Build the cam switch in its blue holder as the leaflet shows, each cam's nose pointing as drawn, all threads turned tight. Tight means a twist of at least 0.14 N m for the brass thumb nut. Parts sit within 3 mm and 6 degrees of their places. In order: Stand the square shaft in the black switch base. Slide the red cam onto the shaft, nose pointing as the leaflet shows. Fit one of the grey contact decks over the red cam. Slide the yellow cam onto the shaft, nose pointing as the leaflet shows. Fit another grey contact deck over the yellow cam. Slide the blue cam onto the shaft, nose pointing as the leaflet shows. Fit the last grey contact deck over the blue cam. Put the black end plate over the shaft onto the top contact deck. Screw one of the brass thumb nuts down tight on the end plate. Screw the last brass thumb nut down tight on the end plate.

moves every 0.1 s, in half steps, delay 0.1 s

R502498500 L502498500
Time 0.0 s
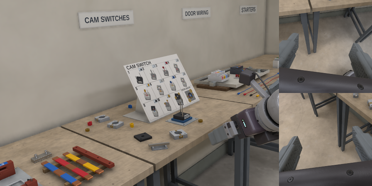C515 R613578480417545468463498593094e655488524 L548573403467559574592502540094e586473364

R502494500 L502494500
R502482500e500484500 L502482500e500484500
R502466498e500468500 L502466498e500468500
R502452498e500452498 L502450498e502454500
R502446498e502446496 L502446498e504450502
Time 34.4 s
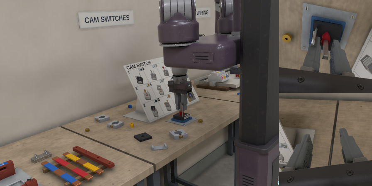C515 R571572659434568532544500590061e607466617 L540603556500600500428500570021e539476547

R475480421500460498500e502488496 L469418490507494510500e484430433
R471480412500456498500e494476492 L447428487509490516500
R471484406500454496500e487480491 L427442484509486524500
R468488402500454498500 L401454480508482530500
R468492398498454498500 L384464477502476532500
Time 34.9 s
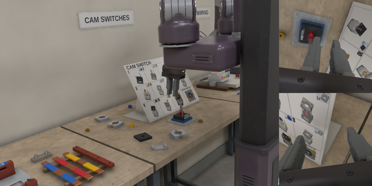C515 R565568640428569509511499599076e605461615 L528587554488599506424487563021e534464530

R468496390498454498500 L378470473494472530500
R465504382498450498500 L386476470485466525500
R463508374498448500500 L404482471483456513500
R462510370498450500500 L430488474484442503500
R462514368500450500500 L457494478488428495500
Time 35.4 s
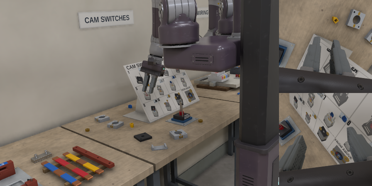C515 R556568610432570478469500595076e598458614 L500581547471595490411477539021e523462524

R462518366500450500500 L475500483495420488500
R464522366498450500500 L487502489501414484500
R466524366498452500500 L491504490505410484500
R466526370498452500500 L494504492507410484500
R467530374498452500500 L492504494507410484500
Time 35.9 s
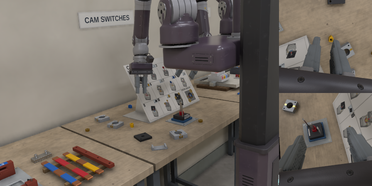C515 R547574576448570451431500573076e578463612 L495582545498597475407489466021e511464529

R469534374498452500500 L490504497507410486500
R469538374498452502500 L490504499507410486500
R469540376498450502500 L488504499507410486500
R471544375496448502500 L486504499505410486500
R473548379496448500500 L486504501505410484500
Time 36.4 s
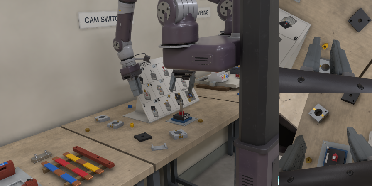C515 R539583544474568432407501536076e546475598 L492583545526596492462502408021e498465524

R475552385496448500500 L488502503507410482500
R478558391496446502500 L488502503507410480500
R480560399496448502500 L486500505509412477500
R485558417496454502500 L486500507511412475500
R489550441496464500500 L486498509514412473500
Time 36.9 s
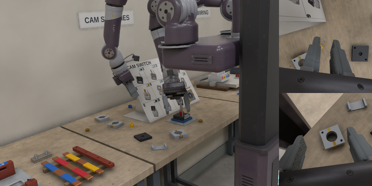C515 R533598517509566425401501489076e522489566 L488584546537590524542506410021e489467515

R494536466498478500500 L487498511520416473500
R497522484500490502500 L485496511525420475500
R500510494500496502500 L486496509527428476500
L488494507525440481500
L492496506519458487500
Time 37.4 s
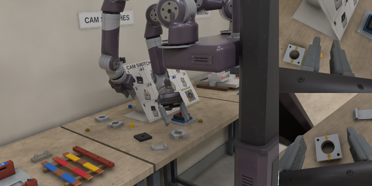C515 R531605510520564426403501474076e519498554 L484584548525573563592502461021e486473503

L496496504514476493500
L500498502508488498500
L502498500
hold
hold
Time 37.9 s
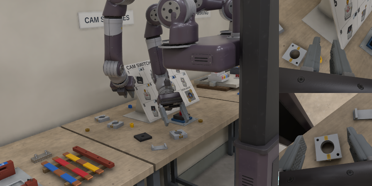C515 R531605510520564426403501474076e519498554 L483583548517567573597500477021e487477499

hold
hold
R504500502 L504498502
L506498504
L506498504
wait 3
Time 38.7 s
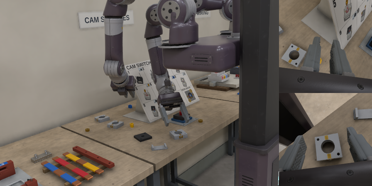C515 R531605510520564426403501474076e519498554 L483583549517567572597500477021e487477500

R504506498
R506518496500498500500
R506532496
R506540496500498500500
R504540496
R504534498
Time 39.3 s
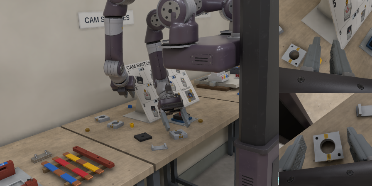C515 R532611509521564426404501473076e519504553 L483583549517567572597500477021e487477500

R502522500
R502512502
R502506500
hold
hold
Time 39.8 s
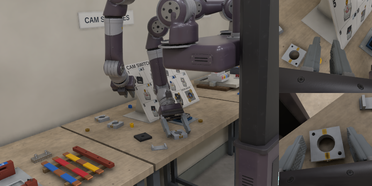C515 R532617509521564426404501473076e520510553 L483583549517567572597500477021e487477500

hold
R502498502500500500460
R502498502500500500460
R502498500500500500460
R504498500500500500490
R504494500500500500490
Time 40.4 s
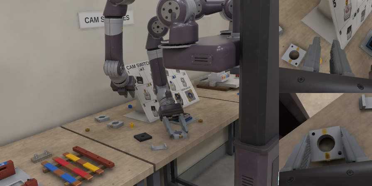C515 R532617509522564426404501473055e520510553 L483583549517567572597500477021e487477500

R502488500500500500490
R502474504498502500500
R507458510498508500500
R509442522500516500500
R514428535500524500500
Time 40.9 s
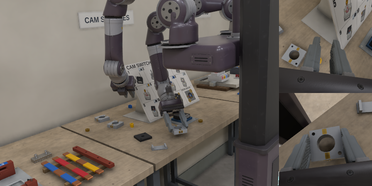C515 R532611511518564425403501477055e519505555 L483583549517567573597500477021e487477500

R517422551498534500500
R524422569498542500500
R529428582498546500500
R531438592498548500500
R532454596498550500500
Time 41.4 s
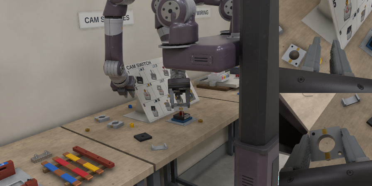C515 R537592528491564424401500512055e528488576 L483583549517567573597500477021e487477500

R534466602500552500500
R534480602500552498500e619488615
R532496598500552498500e620500599
R527510585500548498500e609514576
R520520567502540498500
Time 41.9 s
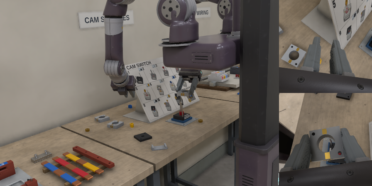C515 R544586554457563436417501556055e557482607 L484583549517567572597500477021e487477500

R513522543502528498500
R507518524500516500500
R503512510
R500504504502502500500
hold
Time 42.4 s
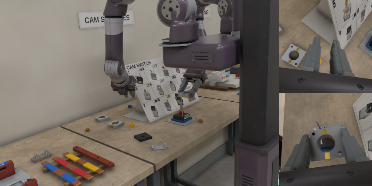C515 R547590562447564444428501570055e571487615 L484583549517567572597500477021e487477500

hold
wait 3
R500500498
hold
hold
hold
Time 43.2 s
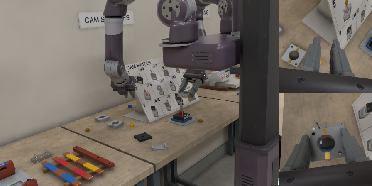C515 R546590562447564445428501570055e571487615 L483583549517567572597500477021e487477500

R495498490
R487498483
R476500473
R470502466
R470504468
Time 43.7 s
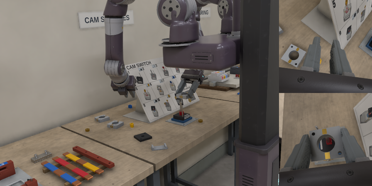C515 R543591558447564445428501570055e566488613 L484583549517567572597500477021e487477500

R476506473
R489510485
R498512494
R502512498
R502510498
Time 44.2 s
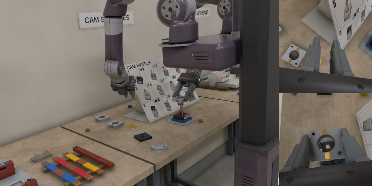C515 R539593554447564445428501570055e557491608 L483583549517567572597500477021e487477500

R500508498
R500504498
hold
hold
hold
R502506498
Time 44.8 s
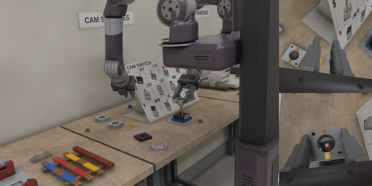C515 R539595554447564445428501570055e557493608 L483583549517567572597500477021e487477500

R502516498
R502528498
R500536500
R502542498
R502542498
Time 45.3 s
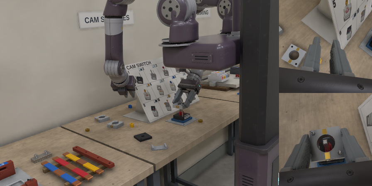C515 R539602554447564444428501570055e557499608 L483583549517567572597500477021e487477500

R502538498
R500530498
R500520498
R500510498
hold
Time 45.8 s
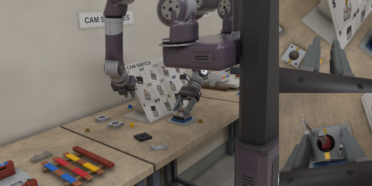C515 R539610554447564445428501570055e557507607 L484583549517567572597500477021e487477500

hold
R500502498500500500511
hold
hold
hold
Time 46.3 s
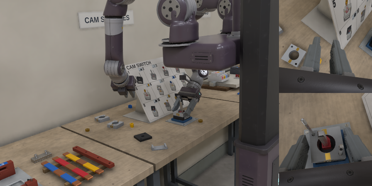C515 R539610554447565445428501570066e557508607 L483583549517567572597500477021e487477500

R502494500 L502498498498504502511
R502488500 L504500498496514504500
R502476498 L504502498493528510500
R502458498 L506506496487542517500
R502440500500502500500 L506508494485556523500
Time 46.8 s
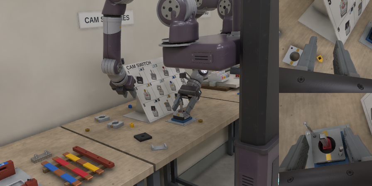C515 R539605554447565445429501570066e557503607 L484584549525572565591505459032e486475502

R504428504500506502500 L508512492484570527500
R513426513500514502500 L506514492486576531500
R524432529500526500500 L506516494488580531500
R535444550500540500500 L506518494492580531500
R548460567500552498500e627472545 L502522494494580530500e505502524
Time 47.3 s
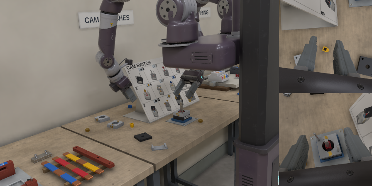C515 R542589558440565454439501579066e564489610 L485588547538585536547515413032e484474510

R559474579500560498500 L502524494498580528500
R563480587500564498500 L500524496498582528500
R561486583502560498500 L498524496499582526500
R552490569502552498500 L496526494501582526500
R539494552502542498500 L496526494503582526500
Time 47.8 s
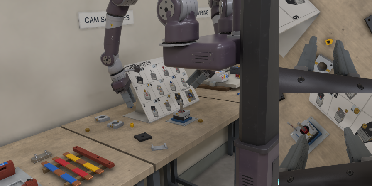C515 R556584579426566490487501599066e600484617 L485594547531595508472517406032e488477519

R526496535500530500500 L494526498506580528500
R515496519500518500500 L494526500506580528500
L494526500507578526500
L494524500507570524500
L494522500507556520500
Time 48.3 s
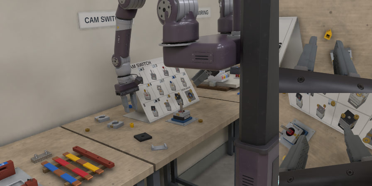C515 R561583586426567504506501600066e612483615 L483602547509600498413507451032e494480525

L498520500505538514500
L498516498502524508500
L500508496
L500502498502502500500
hold
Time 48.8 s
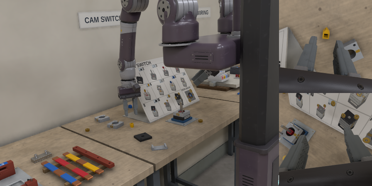C515 R561583586426567504506501600066e612483615 L483606547501600499403500475032e496483527

L500500496500500500500
hold
hold
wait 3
L498498494
R498498496
